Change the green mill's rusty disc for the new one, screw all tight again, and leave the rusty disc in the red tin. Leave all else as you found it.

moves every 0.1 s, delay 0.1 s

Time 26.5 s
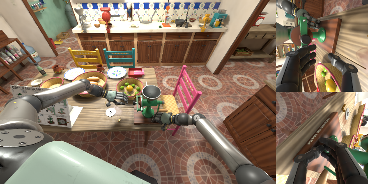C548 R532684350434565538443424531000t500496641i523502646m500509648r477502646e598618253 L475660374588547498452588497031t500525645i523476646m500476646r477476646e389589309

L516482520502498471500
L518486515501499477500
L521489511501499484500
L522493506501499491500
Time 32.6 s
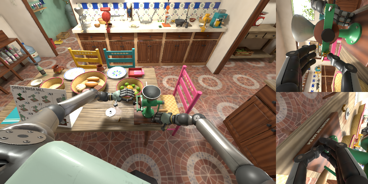C548 R532684350434565537443424531000t500496641i523502646m500509648r477502646e598618253 L489652377600500502500600500030t500524645i523476646m500476646r477476646e403605310

L505504502t500501500
R502507497 L508507509
L507507509
L504504505
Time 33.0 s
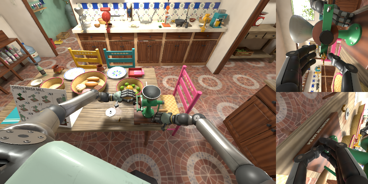C548 R532684350434565537443424531000t500496641i523502646m500509648r477502646e598618253 L491654378600500502500600500031t500526645i523476646m500476646r477476646e404606309

hold
hold
hold
hold
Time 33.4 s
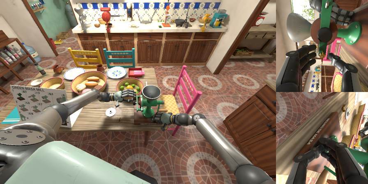C548 R532684350434565538443424531000t500496641i523502646m500509648r477502646e598618253 L492655379600500502500600500031t500526645i523476646m500476646r477476646e406606311

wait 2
L501500500t500496500i500503500m500503500r500503500
Lt500498499i500501500m500501500r500501500
Lt500494499i500502500m500502500r500503500
L500500499501500501500t500498500i500502500
Lt500496500i500505500m500504500r500505500
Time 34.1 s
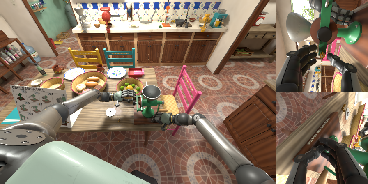C548 R532684350434565537443424531000t500496641i523502646m500509648r477502646e598618253 L492655380600500502500600500026t500522644i523478646m500478646r477478646e406606312

Lt500497500
L501499499t500496500i500504500m500504500r500505500
Lt500496500i500505500m500504500r500505500
Lm500504500r500505500
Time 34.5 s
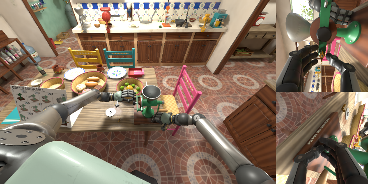C548 R532684350434565538443424531000t500496641i523502646m500509648r477502646e598618253 L492655380600501502499600500019t500519644i523482646m500482646r477483646e406606312

Lt500496500i500505500m500504500r500505500
Lt500496500i500505500m500504500r500505500
Li500505500m500504500r500505500
Lt500501500i500505500m500499500r500505500
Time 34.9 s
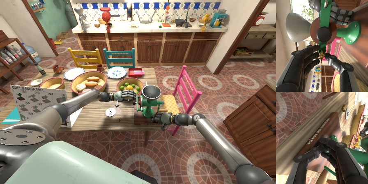C548 R532684350434565538443424531000t500496641i523502646m500509648r477502646e598618253 L492655380600501502499600500012t500515645i523488647m500485647r477489647e406606312

Lt500502500i500505500r500505500
Li500505500r500505500
Li500505500r500504500
Lt500496499i500501499m500503499r500501499
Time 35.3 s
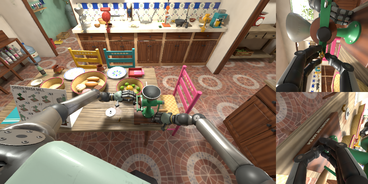C548 R532684350434565538443424531000t500496641i523502646m500509648r477502646e598618253 L492655380600501502499600500015t500517645i523493647m500484647r477493647e406606312

Lt500492497i500502498m500505499r500502498
hold
Lt500495498m500503499
L498499499t500495498i500502499r500502499
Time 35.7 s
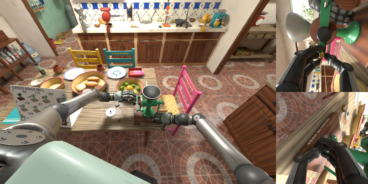C548 R532684350434565537443424531000t500496641i523502646m500509648r477502646e598618253 L492655380600501502499600500011t500514644i523493646m500486646r477494646e406606312

L494499499m500504499r500503499
L488500499500500501500t500494498
L483501499500500503500
L482504500500500508500
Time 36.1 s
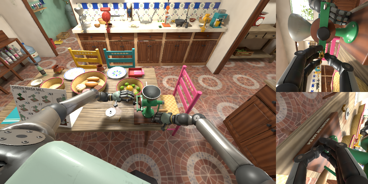C548 R532684350434565538443424531000t500496641i523502646m500509648r477502646e598618253 L488655380600502502498600500011t500514644i523494646m500486646r477494646e405605311

L484508501499500515500i500503499m500505498
L488511503499500522500
L492515504500500527500
L494516505500500530500
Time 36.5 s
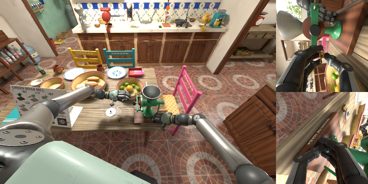C548 R532684350434565537443424531000t500496641i523502646m500509648r477502646e598618253 L481660381596527502473596499010t500514644i523494646m500486646r477494646e399599312

L494517504499500531500
L494517504499500532500t500494498m500506498
L495518505499500532500t500493498
L496518505499500532500e520485522
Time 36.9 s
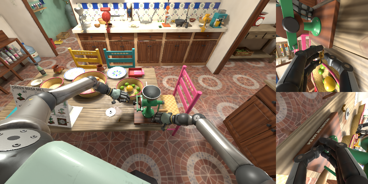C548 R532684350434565538443424531000t500496641i523502646m500509648r477502646e598618253 L478669383575567502433575499010t500514644i523495646m500486646r477495646e397591316

L496518505500500532500t500492497m500507497r500503499
L496517505500500532500
L496519505499500532500i500503499m500508497
L497520505499500530500m500509497
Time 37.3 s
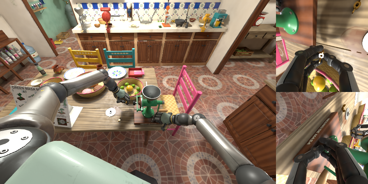C548 R532684350434565538443424531000t500496641i523502646m500509648r477502646e598618253 L475678385537593501407537498009t500513644i523495646m500485646r477496645e408586325

L498520504499500526500
L499520502500500521500
L500519501500500514500
L500516500500500507500
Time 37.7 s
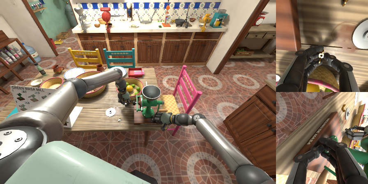C548 R532684350434565538443424531000t500496641i523502646m500509648r477502646e598618253 L473687387503600500400503498009t500513644i523495646m500486646r477496645e428586333

L500510499
L500505498
hold
hold
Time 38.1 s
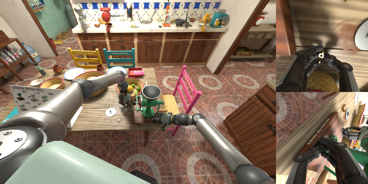C548 R532684350434565538443424531000t500496641i523502646m500509648r477502646e598618253 L473691387500600500400500498009t500513644i523495646m500486646r477496645e434588333

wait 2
L500500500498500499500
L500500500496500498500
L500500500495500498500
L500500500495500498500t500494498i500501500m500507498r500501500
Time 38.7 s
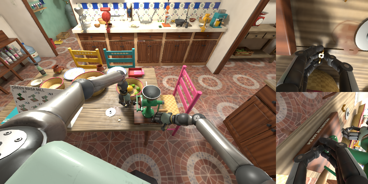C548 R532684350434565538443424531000t500496641i523502646m500509648r477502646e598618253 L473692387501600497400501498009t500513644i523495646m500486646r477496645e436588334

L500499499497500498500t500498499m500502499
Lt500501500i500499500m500499500r500499500
L500499499
Lt500501500m500499500r500499500
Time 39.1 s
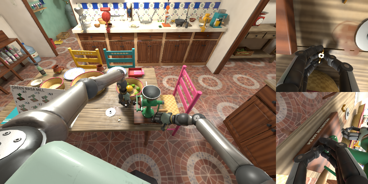C548 R532684350434565538443424531000t500496641i523502646m500509648r477502646e598618253 L473692387504600492400504498011t500513644i523494646m500485646r477496646e440588334

Lt500501500i500499500r500499500
Lt500503500i500497500m500497500r500497500
Lt500507500i500490500m500494500r500491500
Lt500507500i500488500m500494500r500487500
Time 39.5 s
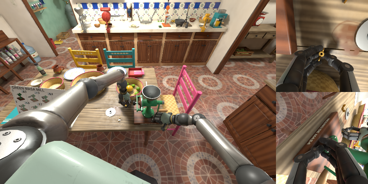C548 R532684350434565538443424531000t500496641i523502646m500509648r477502646e598618253 L473692387504600492400504498014t500515644i523493646m500483646r477494646e440588334

Lt500505501i500489501m500496500r500488501
Lm500499500
Rm500497498 Lm500501500
Lm500502500
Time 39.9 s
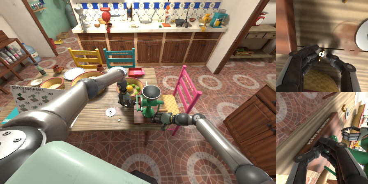C548 R532684350434565538443424531000t500496641i523502646m500509648r477502646e598618253 L473692387504600492400504498025t500521645i523482646m500478647r477482646e440588334

hold
Rm500497499
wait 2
L500494498
L500489498
L500481497500500497500
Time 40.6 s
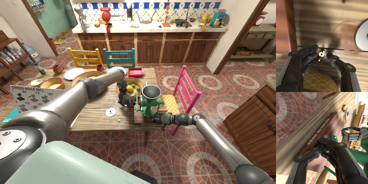C548 R532684350434565538443424531000t500496641i523502646m500510648r477502646e598618253 L473691387504600492400504498024t500522645i523481647m500480646r477481647e439587334

L501476495500500494500
L501474492501500487500
L502476488501499480500t500502500i500498500m500499500r500498500
L502478485501499474500t500505500i500495500m500495500r500495500
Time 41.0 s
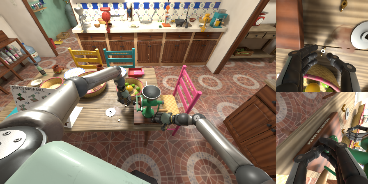C548 R532684350434565537443424531000t500497641i523502646m500510648r477502646e598618253 L473682386514599494401514498024t500522645i523480647m500480646r477480647e426585333

L503480483501499469500t500508500i500491500m500492500r500491500
L504482482501499467500t500511500i500489500m500489500r500489500
Rm500496498 L505482482502499467500t500510500i500491500m500491500r500491500
L505482483502499467500t500507500i500494500r500494500
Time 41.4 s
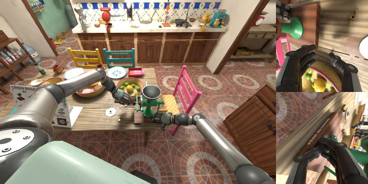C548 R532684350434565538443424531000t500497641i523502646m500510648r477502646e598618253 L475672379553585496415552497037t500528645i523473647m500473647r477473647e402587322

L505483483502499467500
Rm500496499 L506483482502498466500
L506484483502498466500
L506484483502499467500
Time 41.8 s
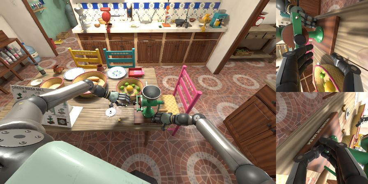C548 R532684350434565537443424531000t500497641i523502646m500509648r477502646e598618253 L478664372586552499448586498049t500534645i523467647m500467647r477467647e390592309

L508485484502499469500
L512488487502499474500
L516492490501499480500
L521495493501499488500
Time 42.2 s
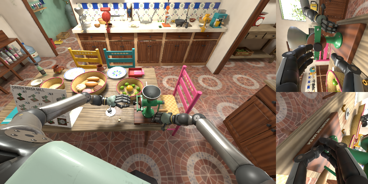C548 R532684350434565538443424531000t500497641i523502646m500509648r477502646e598618253 L482656366599511501489599500049t500535645i523467647m500467647r477467647e390601300

L522498496500499495500
L517499499500500498500
L511500499
L506500500
